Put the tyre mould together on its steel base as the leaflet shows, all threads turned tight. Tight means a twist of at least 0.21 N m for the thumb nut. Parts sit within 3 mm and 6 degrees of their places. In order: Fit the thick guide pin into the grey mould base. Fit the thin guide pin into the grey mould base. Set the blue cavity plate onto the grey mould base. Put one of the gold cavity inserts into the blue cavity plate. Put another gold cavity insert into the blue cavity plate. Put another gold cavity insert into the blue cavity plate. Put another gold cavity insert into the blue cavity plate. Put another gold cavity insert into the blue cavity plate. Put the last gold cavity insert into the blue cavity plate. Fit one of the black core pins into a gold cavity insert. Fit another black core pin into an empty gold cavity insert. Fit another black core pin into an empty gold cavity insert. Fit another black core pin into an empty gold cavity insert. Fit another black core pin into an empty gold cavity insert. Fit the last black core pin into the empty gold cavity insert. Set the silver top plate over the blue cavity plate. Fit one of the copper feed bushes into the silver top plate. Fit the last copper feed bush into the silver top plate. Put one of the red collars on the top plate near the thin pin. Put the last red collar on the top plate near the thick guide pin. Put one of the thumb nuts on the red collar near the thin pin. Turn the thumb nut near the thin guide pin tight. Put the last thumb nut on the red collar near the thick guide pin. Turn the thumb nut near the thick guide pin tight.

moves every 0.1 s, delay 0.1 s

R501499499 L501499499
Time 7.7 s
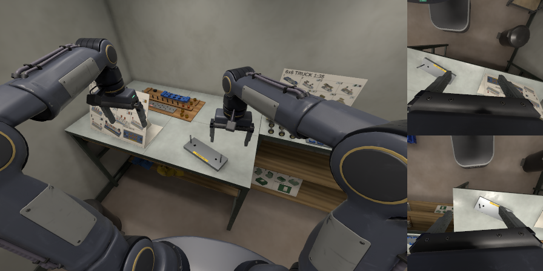C546 R522609346500600499401500517110e553539275 L432595356500600500401500517110e426539278 E509546

R500497499 L501497499
R500492499e500493501 L501492499e500493500
R500485498e500484500 L500484499e500484500
R501479498e500479500 L500478498e500479500
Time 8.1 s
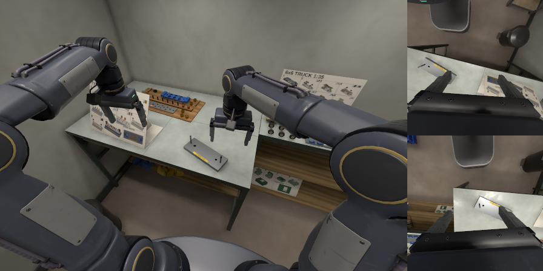C546 R521609346500600499401500517110e553540275 L432595356500600500401500517110e426540278 E509546

R501474499e500479500 L501474498e500479501
R501474499e500479500 L501474499e500479501
R501477499e500479500 L501476499e500479501
R500479499e500480501 L501479499e500479501
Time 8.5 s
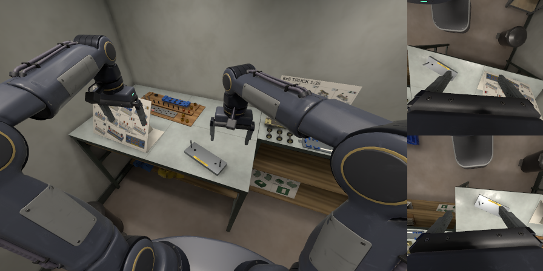C546 R522608346500600499401500517110e553540274 L432594356500600500401500517110e426540278 E509546

R500478499e500479501 L500478499e500479501
R501478499e500479500 L501478499e500479501
R501479499e499479500 L501479498e501479500
R501479498e500479500 L501479498e501479500
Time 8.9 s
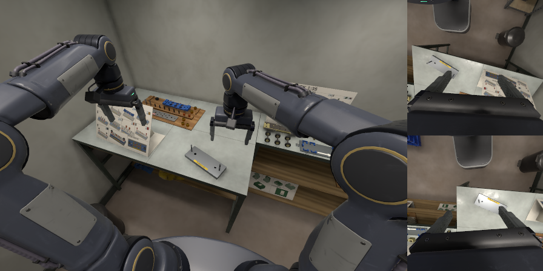C546 R522607346500600499401500517110e553540275 L432594356500600500401500517110e426540278 E509546

R501480498e500480501 L501479499e500479500
R501484499e500480501 L500484499e499480501
R500491499e499485502 L500491499e500485500
hold
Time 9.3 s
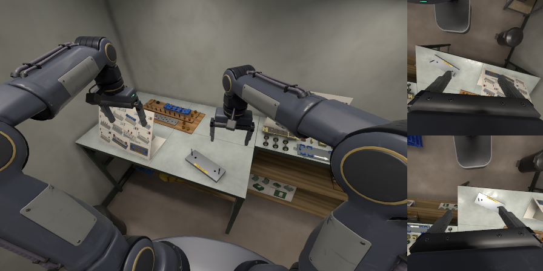C546 R522609346500600499401500517110e553540275 L432595356500600500401500517110e426540278 E509546

hold
hold
R501498499
L501498498
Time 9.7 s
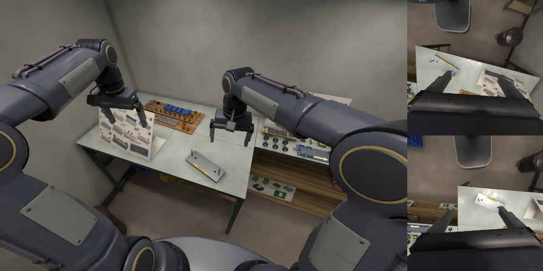C546 R521610346500600499401500517110e552539275 L432596356500600500401500517110e426539278 E509546

B501502499
B505507495
B510513489
B515521483
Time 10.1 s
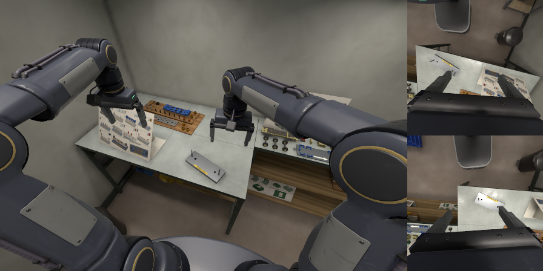C546 R521609346500600500401500517110e552539275 L432595356500600500401500517110e426539277 E509546

B520528477
B525534472
B529539468
B533544464
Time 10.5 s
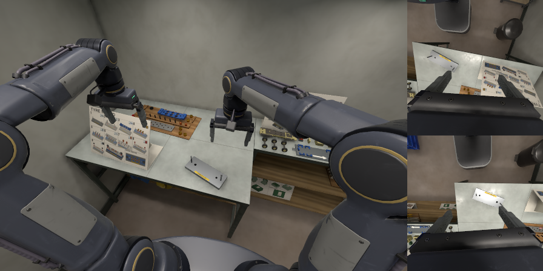C546 R521609346500600499401500517110e554539274 L432595356500600500401500517110e427539275 E509546

B535547461
B538551458
B540554456
B541554455
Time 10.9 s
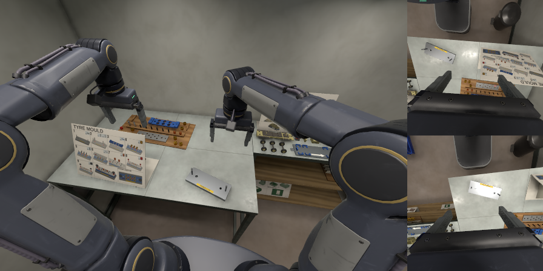C546 R522609346500600499401500517110e554539274 L432595356500600500401500517110e428539274 E509546

B542555454
B543556454
B540553456
B539551457
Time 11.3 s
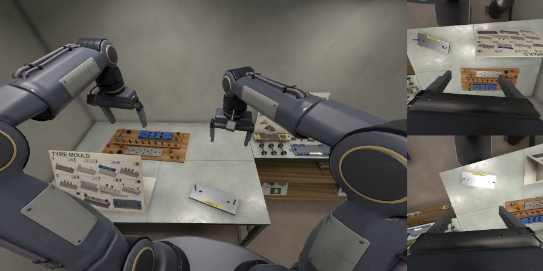C546 R522609346500600499401500517110e555539273 L432596356500600500401500517110e428539274 E509546

B537549459
B533545463
B529540468
B525534472
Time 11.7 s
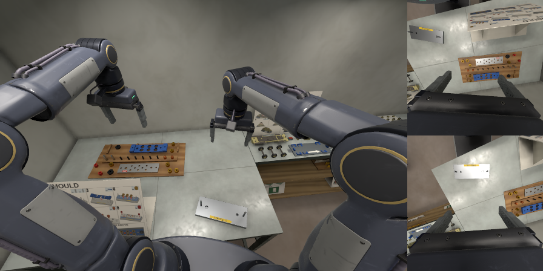C546 R522610346500600499401500517110e555539273 L433596356500600500401500517110e428539274 E509546

B521528477
B516522482
B511515488
B506508493
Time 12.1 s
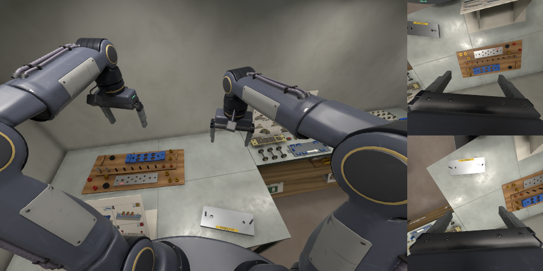C546 R522609345500600499401500517110e554539273 L433596356500600500401500517110e427539276 E509546

hold
hold
hold
hold
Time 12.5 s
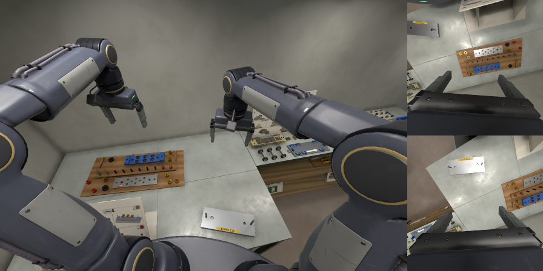C546 R522609346500600499401500517110e553539275 L432595356500600500401500517110e426539277 E509546

hold
hold
hold
E502501
E519512
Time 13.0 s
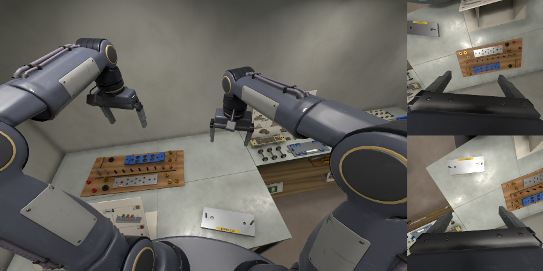C546 R522609346500600499401500517110e553539275 L432595356500600500401500517110e426539278 E509546

E547530
E576547
E588555
E579549
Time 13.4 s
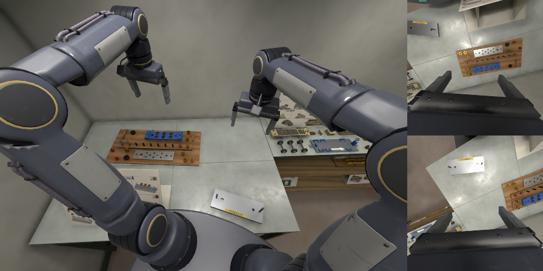C553 R545607340500600499407500537110e561536264 L460593368500600500407500537110e437537293 E521553

E551532
hold
hold
hold
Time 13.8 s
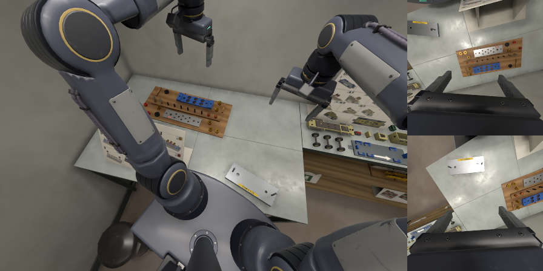C562 R568604329500600499417500556110e566534251 L491590376500600500418500557110e453534307 E534561

hold
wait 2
R505500493 L497505500500499500460
R510500486500501500500 L492512501500499500460
R519500476500502500500 L485523503500498500460
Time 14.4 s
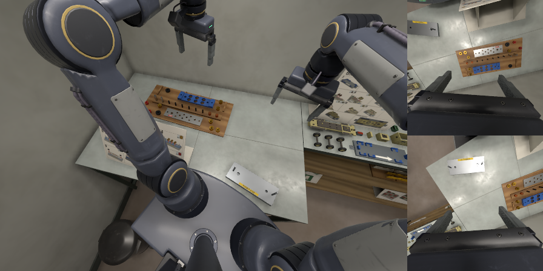C562 R569604328500600499418500557110e567534250 L491591376500600500418500557110e453534307 E535561

R527501467500503500500 L479532506500496500500
R531501462500503500500 L476538507500495500500
R533501460500504500500 L475540508501494500460
R534501459500504500500 L473542508501493500460
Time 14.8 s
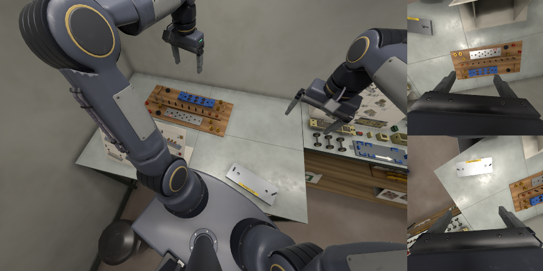C562 R580605315500600499420500560110e571531239 L483605379500600499415501552082e452535308 E535561

R534502458500505500500 L472542508501493500463
R534502458500505500500 L472542509500494500500
R534501459500505500500 L473542509500494500500
R534501459500505499500 L473542509501493501500
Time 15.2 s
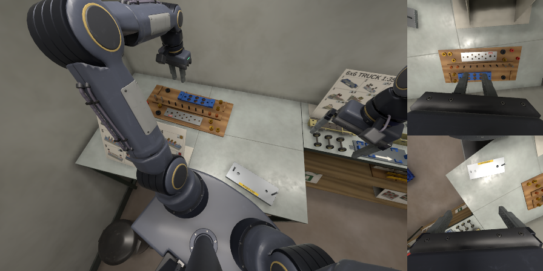C562 R594606298499600500424500565110e576531223 L471624383500600500410501544030e452536313 E535561

R533502459500505499500 L474541508501494501500
R533502459499504500500 L475539507500495500500
R534501458499505500500 L476536507500495500500
R534501459500505500500 L482525505501497500500
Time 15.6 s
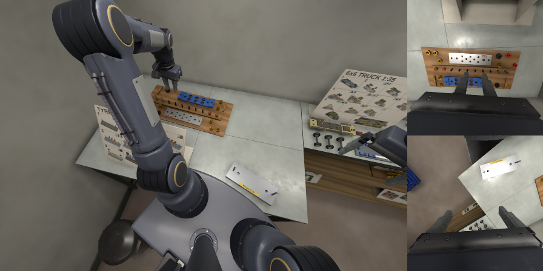C562 R609607280500600500429500571110e577532211 L460642387500600499406500535030e453541322 E535561

R534502459500505500500 L489516503501498500500
R534502459500504499500 L496506501
R533501460500504499500 L499501500
R531501462500504500500
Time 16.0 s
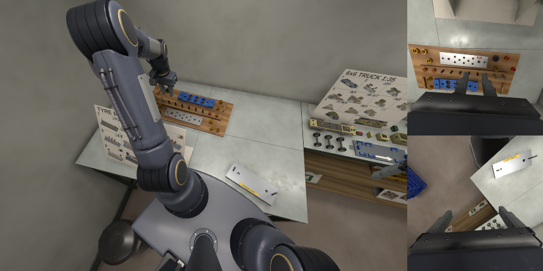C562 R624608263500600500434500575110e575533203 L454651389500600500405500532030e452544327 E535561

R529501464499503500500
R521501474
R513501483500501499500
R506500491
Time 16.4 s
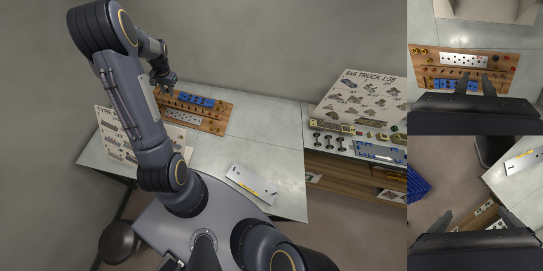C562 R636608248499600500438500578110e575533203 L454650389500600500405500532030e452544327 E535561

hold
hold
hold
hold
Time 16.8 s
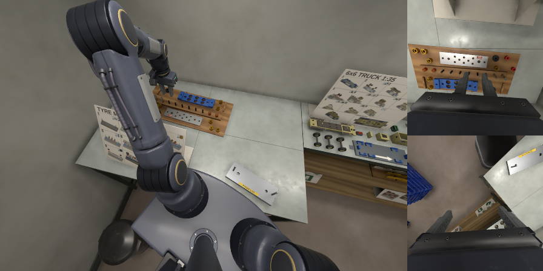C562 R638609246500600500438500579110e575533203 L454650389500600500405500532030e452544327 E535561

hold
L499498498
hold
hold
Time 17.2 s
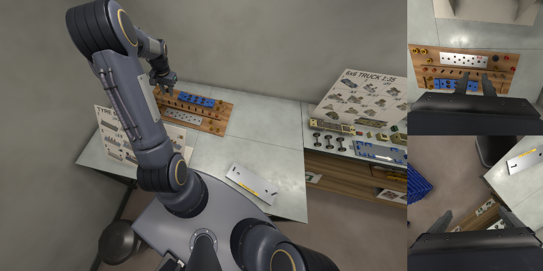C562 R638609246500600500438500579110e575533202 L454650389500600500405500532030e452544327 E535561

hold
L495503504
L489508509
R499499499 L480514518500501500500
L472519526
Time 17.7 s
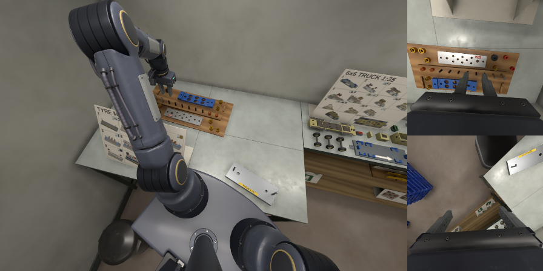C562 R638609247500600500438500579110e575533203 L452652391500600500405500532030e452546329 E535561

L467523530500501500500
L466524532
L465525532501501500500
L467525531501501500500
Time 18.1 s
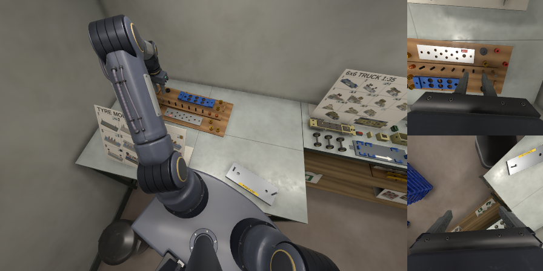C562 R638608246500600500438500579110e575533202 L439662404500600499406500533030e449558341 E535561

L471526527
L476528522
L485529514
L492529506
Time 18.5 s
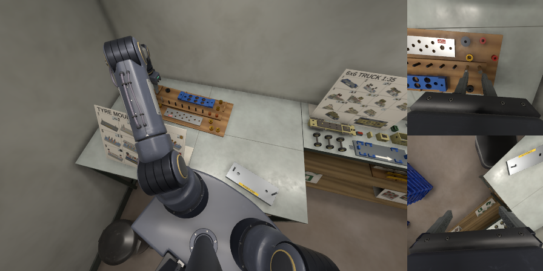C562 R638608246500600500438500579110e575533202 L426674416500600500406500534030e444575351 E535561

L497526502
L500521500
L500514499
L500508499500501500500
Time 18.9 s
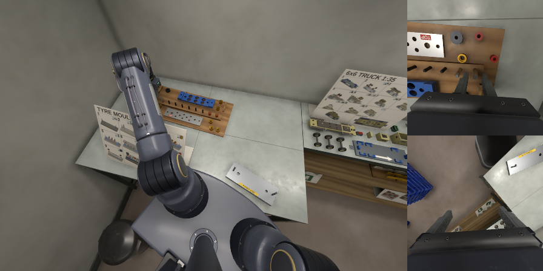C562 R638608246500600500438500579110e575533202 L424685418500600500406500534030e443584355 E535561

L500503499
hold
hold
hold
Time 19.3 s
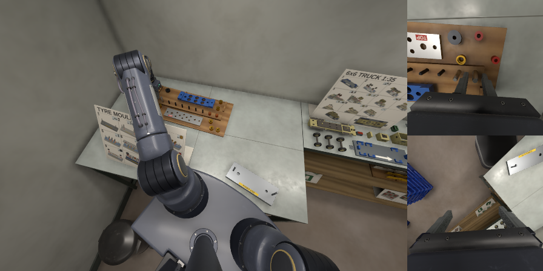C562 R638608246500600500438500579110e575533202 L424688418500600500406500535030e442586356 E535561

hold
L500499499500500500470
hold
hold
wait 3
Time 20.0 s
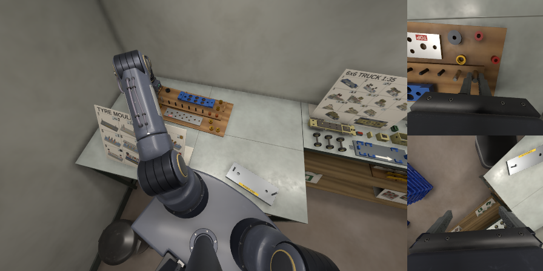C562 R638608246500600500438500579110e575533202 L424688418500600500406500535013e442586356 E535561

hold
hold
L500491499
L501482499
L503467497
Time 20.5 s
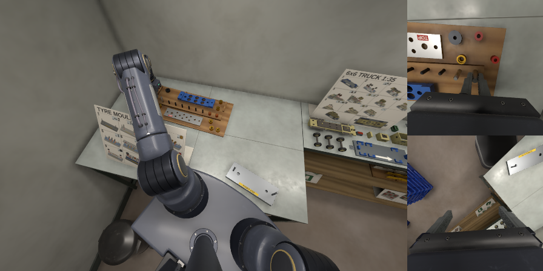C562 R638608246500600500438500579110e575533202 L424686418500600500406500535013e442585355 E535561

L507456494
L516455489500501500500
L527461482500503500500
L537475476500505500500
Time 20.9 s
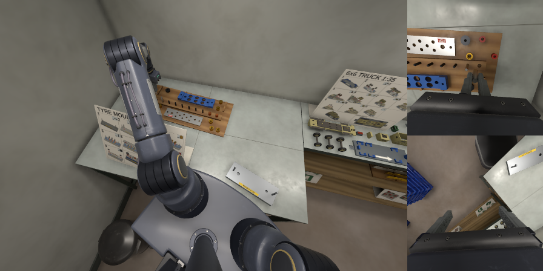C562 R638608246500600500438500579110e575533202 L429669415500600500407500536013e445572350 E535561

L544486472500507500500
L546495470500509500500
L545499469499510500500
L546500468499510500500
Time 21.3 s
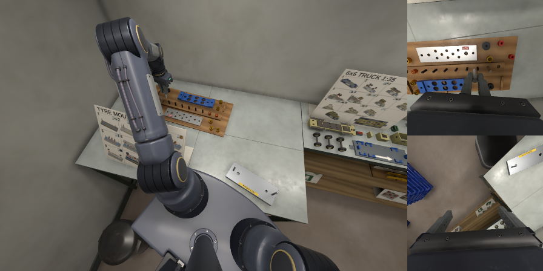C562 R638608246500600500438500579110e575533202 L448664403500600501411499547013e451558342 E535561

L546499467500510499500
L545499467500511499500
L543499467500511500500
L544499466500511500500
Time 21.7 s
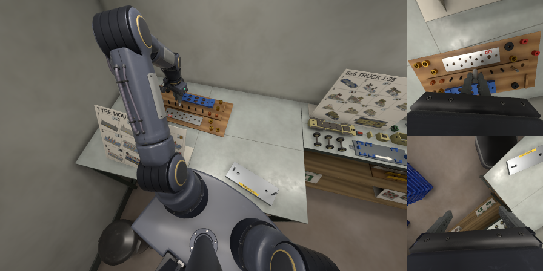C562 R638608246500600500438500579110e575533202 L468664390500600500420500560013e456550336 E535561

L544499464500512500500
L542499464500512500500
L541499463499512500500
L539499462499512500500
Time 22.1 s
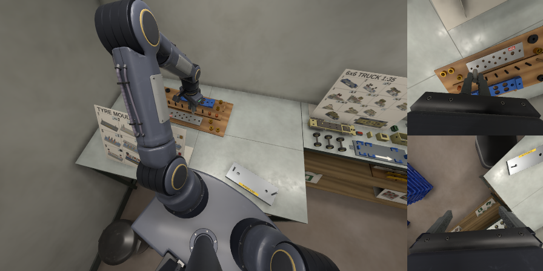C562 R638608246500600500438500579110e575533202 L487664374499600501432499573013e462545331 E535561

L539499460500512499500
L538499459500512499500
L537500458500512500500
L534500457500511500500
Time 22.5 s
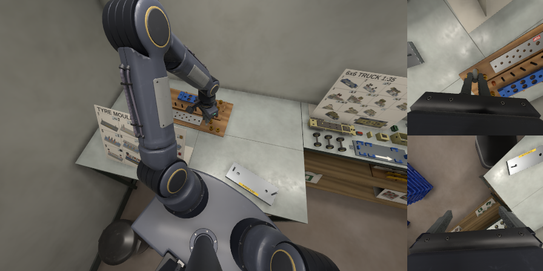C562 R638608246500600500438500579110e574533202 L504664357500600501447499585013e469542327 E535561

L532499456500511500500
L530499455499511500500
L530500453499511500500
L529500453500510499500
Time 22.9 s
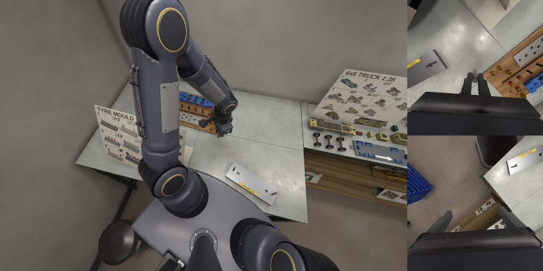C562 R638608246500600500438500579110e574533202 L518664337499600500461499592013e478540323 E535561

L528499453500510499500
L527500452499510500500
L528502453499509500500
L526509456500507500500
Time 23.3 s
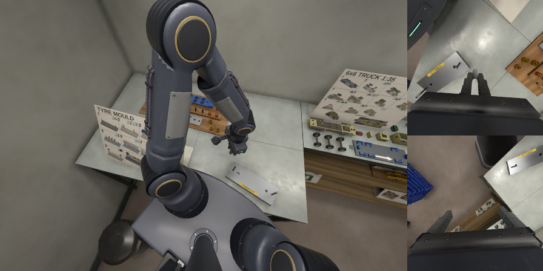C562 R638608246500600500438500579110e574533203 L530664317499600500476499597013e489538317 E535561

L523517459500506499500
L517529470
L510536482
L504532492
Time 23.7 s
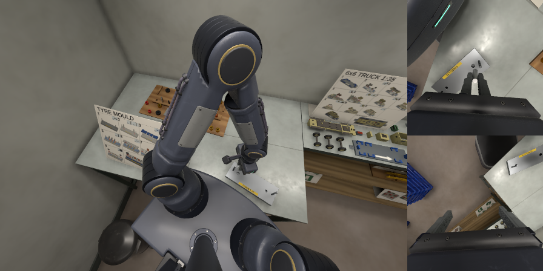C562 R638609247500600500438500579110e574533203 L540674302500600500483500598013e507542310 E535561

L500520498
L498509500
hold
L499499500500501500500
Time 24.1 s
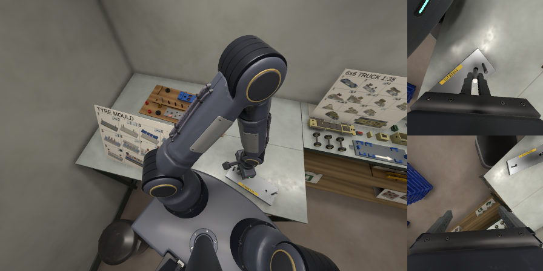C562 R638609246500600500438500579110e574533203 L540682300500600500482500598013e518549307 E535561

hold
L499499500500500500500
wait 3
L498500500
hold
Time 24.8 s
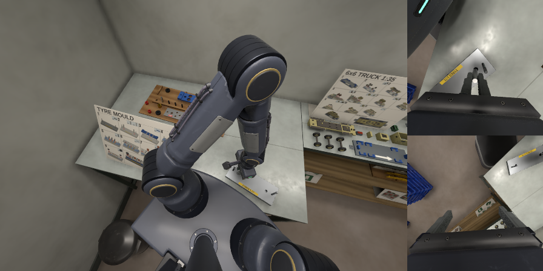C562 R638609246500600500438500579110e574533203 L540682300500600500483500599013e518549307 E535561

hold
L499499500
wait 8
L499500500
L499502501
L499504502
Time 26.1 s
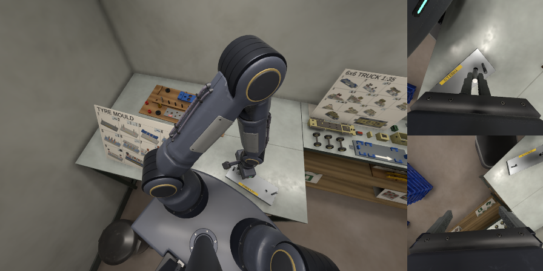C562 R638609246500600500438500579110e574533203 L540682301500600500483500599013e518549307 E535561

L499505501
L499505500
L499503499
L499502500
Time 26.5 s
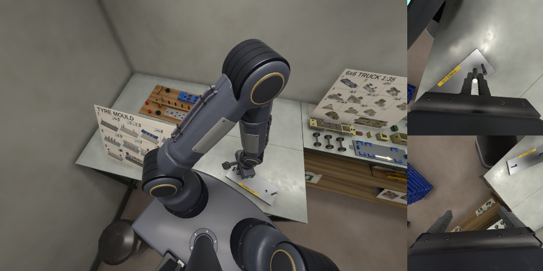C562 R638609246500600500438500579110e574533203 L540685301500600500483500599013e520550307 E535561

L499501500
L499502500
L499503500
L499504500
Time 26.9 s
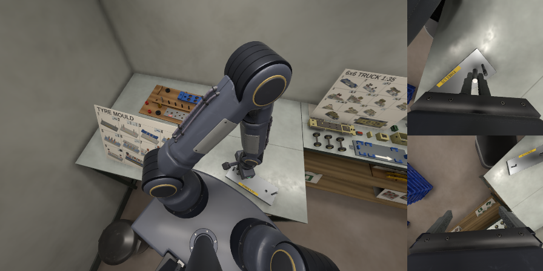C562 R638609246500600500438500579110e574533203 L540686301500600500483500599013e521551307 E535561

L499504500
L499504500
L499504500
L499503499
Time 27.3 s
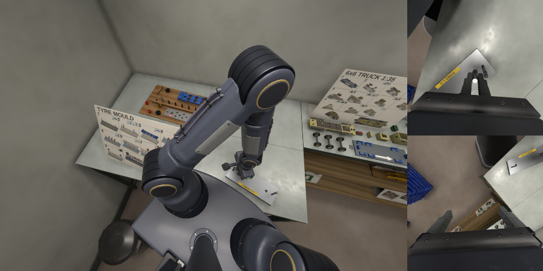C562 R638609246500600500438500579110e574533203 L540688301500600500483500599013e523553307 E535561

hold
hold
L498501500500500500514
hold
hold
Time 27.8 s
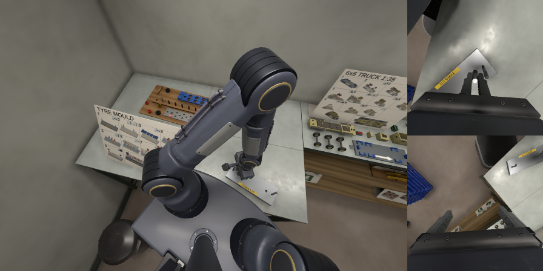C562 R638609246500600500438500579110e574533203 L540688301500600500483500599013e524553306 E535561

hold
hold
hold
L499496499
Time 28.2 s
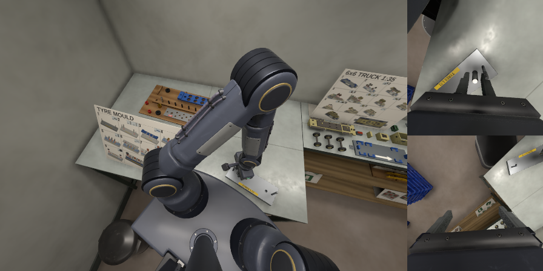C562 R638609246500600500438500579110e574533203 L540689301500600500483500599027e524554306 E535561

L499489500
L498481502
L495471506
L490466515
